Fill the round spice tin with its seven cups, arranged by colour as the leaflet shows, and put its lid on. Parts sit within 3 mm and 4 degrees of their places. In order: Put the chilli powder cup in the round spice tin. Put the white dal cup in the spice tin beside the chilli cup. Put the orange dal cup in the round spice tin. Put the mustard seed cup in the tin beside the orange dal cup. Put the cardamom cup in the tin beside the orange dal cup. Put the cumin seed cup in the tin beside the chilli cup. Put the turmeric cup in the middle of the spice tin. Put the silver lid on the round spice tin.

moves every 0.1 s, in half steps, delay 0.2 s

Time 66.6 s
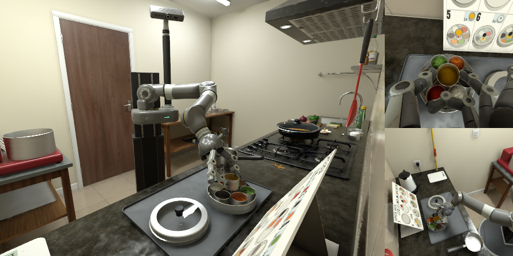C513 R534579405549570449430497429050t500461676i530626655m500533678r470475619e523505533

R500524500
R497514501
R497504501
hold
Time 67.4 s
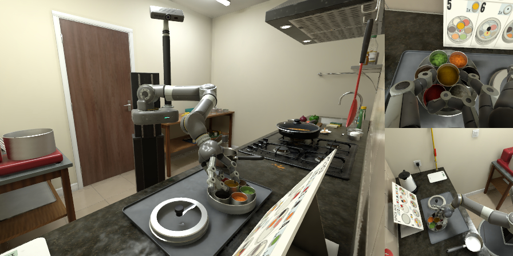C513 R534585405549570449430497429050t500461676i530626655m500534678r470475619e523508532

Rt500492500m500509500
Rt500501500m500504499
Rt500505500m500501499
Rt500505500m500499500
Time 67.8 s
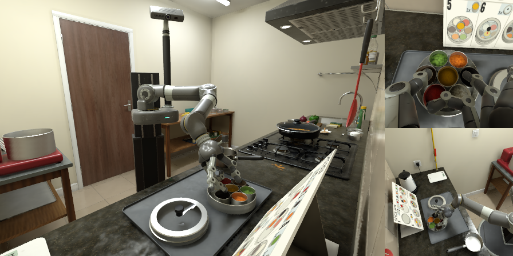C513 R534585405549570449430497429074t500448676i530626655m500545679r470475619e523508532

Rm500499500
hold
hold
R500486500
R497470497500502500500
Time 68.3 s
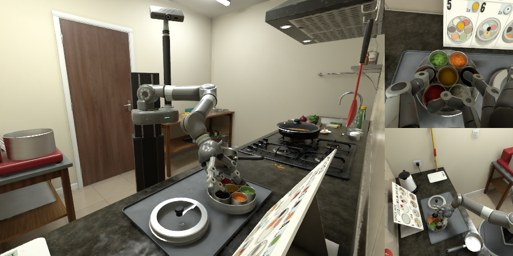C513 R534585405549570449430497429069t500453676i530626655m500545678r470475619e523508532

R481452489500504500500
R460444475500504500500e494468481
R435462461500506500500e488484460
R418484448500506500500e481494438
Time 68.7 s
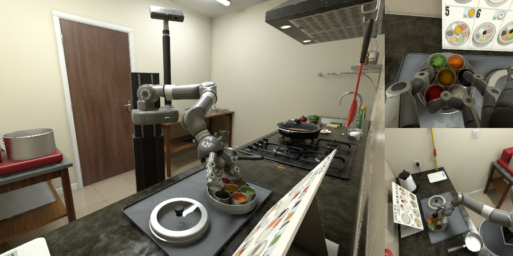C513 R531577404548570448429497430069t500453676i530626655m500545678r470475619e522502531

R410498443502506501500e475502426
R408498443501506498500e471504424
R409500445500504500500e467502425
R411500446500504500500e464502428
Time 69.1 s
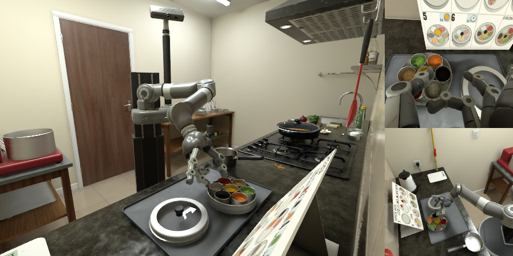C513 R513573392546571446425497433069t500453676i530626655m500545678r470475619e517502516

R417500448500506500500e462506432
R423500454500506500500e467506444
R443500468
R467500480498502499500
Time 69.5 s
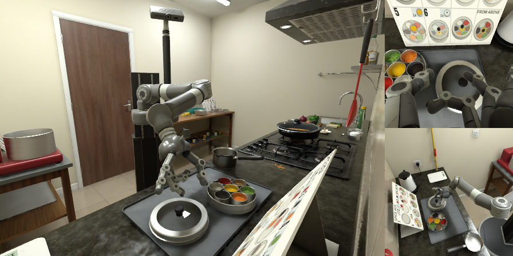C513 R494573380544571445423498436069t500453676i530626655m500545678r470475619e509502501

R486500491
hold
hold
R500504500t500504500i500499502m500496500r500512528
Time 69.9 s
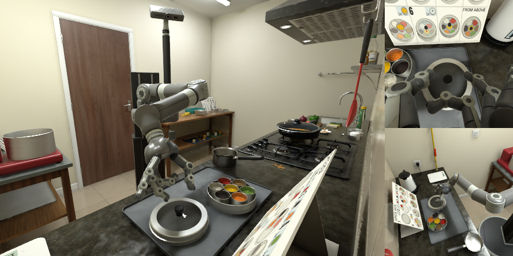C513 R487573376544570444422498437069t500453676i530626655m500545678r470475619e507503497

R500508500t500512500m500488500r500572563
R500510500t500512500m500488500r500647534
R499512502t500503500m500496500r500635505
R499514502t500510498i500496504m500486497r500579478
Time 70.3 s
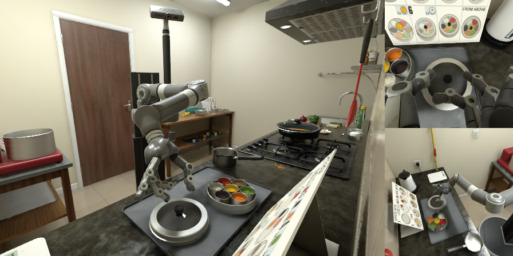C513 R487575376543570444422498437056t500459676i530625656m500538678r470509671e507503497

R500514500t500502499i500499500m500496499r500526482
R500514500t500509498i500497502m500487497r500504497
R498514499t500500501i500502498m500504501r500505496
R498516499e499516497
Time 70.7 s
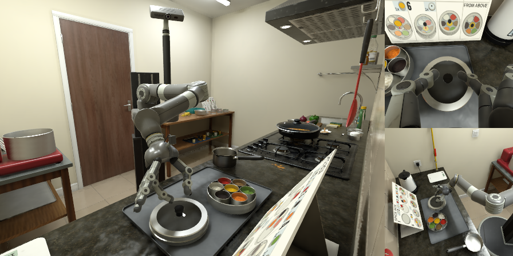C513 R487578376543570444422498437039t500466675i530622659m500528677r470621660e507505497

R500522500m500507502e504522501
R499528502
R500532500
R498532499
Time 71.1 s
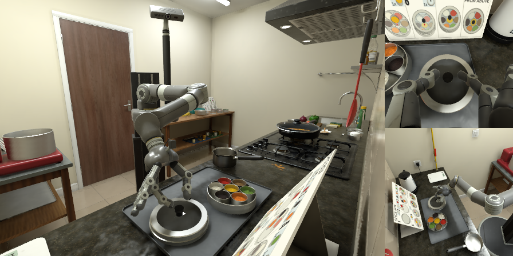C513 R487582376543570444422498437042t500466676i530625657m500532678r470624657e507509497

R500526500
hold
R499502502
hold
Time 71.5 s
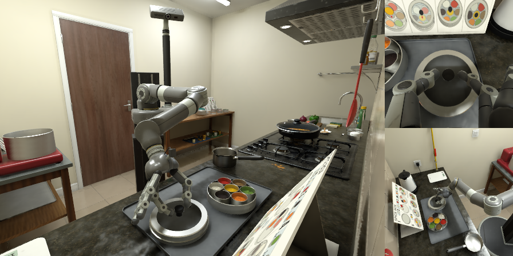C513 R487588376543570444422498437043t500466676i530625657m500532678r470624657e506511496

R500500500
Rt500504500m500496500
Rt500505500m500495500
Rt500505500
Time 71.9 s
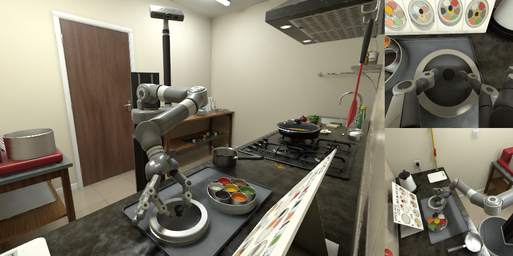C513 R487588376543570444422498437042t500467676i530625657m500531678r470624657e506511496

Rt500505500m500495500
Rt500505500m500495500
Rt500505500m500495500
Rt500505500m500495500
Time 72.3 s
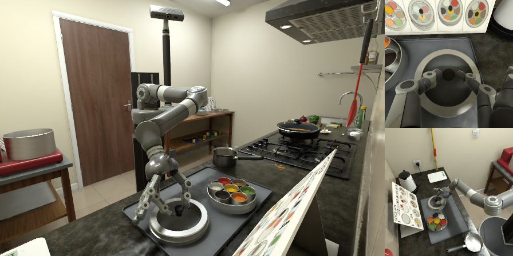C513 R487588376543570444422498437029t500473676i530625657m500525678r470624657e506511496

Rt500501500m500499500
Rt500507497i500497503m500488496r500498502
Rt500515494i500493506m500477490r500493506
Rt500521492i500493506m500469486
Rt500520492i500492506r500492506
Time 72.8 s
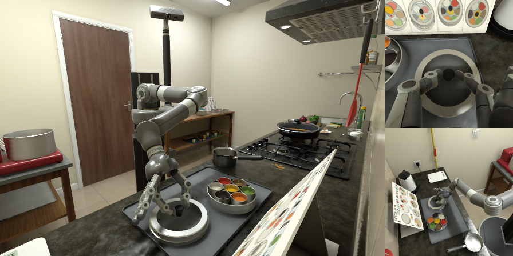C513 R487588376543570444422498437024t500475676i530623658m500522678r470623658e506511496

Rt500520492i500492506r500492506
Ri500492506r500492506
Ri500492505r500492505
R500498500i500492505r500492505
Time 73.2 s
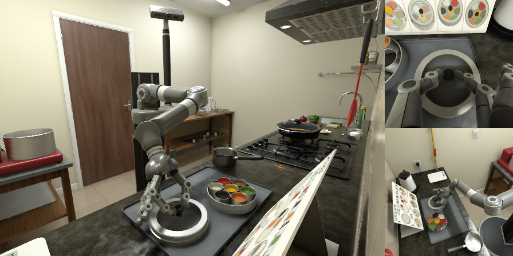C513 R487588376543570444422498437022t500476675i530614666m500521677r470614666e506511496

R500486500i500492505r500492505
R500470500i500492505r500492505
R500442500500502500500
R505422504e511460517
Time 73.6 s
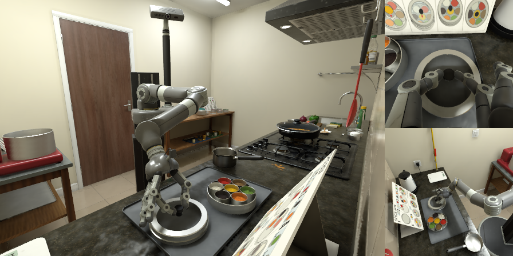C513 R487587376543570444422498437022t500476675i530604672m500522677r470604672e506509497

R528426518e524466536
R555446536502502501500
R579470547
R589490554500502500500e542494580
